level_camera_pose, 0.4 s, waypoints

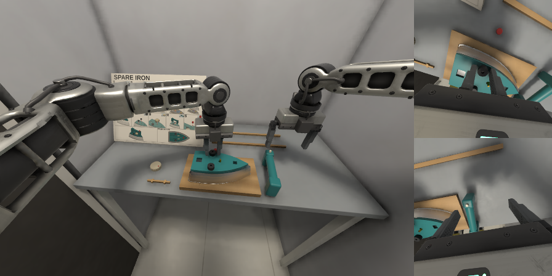R 265 300 351, 0 100 0, 100 0 -6, 110. L 20 330 349, 0 100 0, 100 0 6, 30. Base. Camera 412, 0 61 79, 100 0 0
R566575338500600500600500494110 L505582337500600500600500506030 B500500500

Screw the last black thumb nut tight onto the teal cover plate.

R566575338500600500600500495110 L505583337500600499570500428013
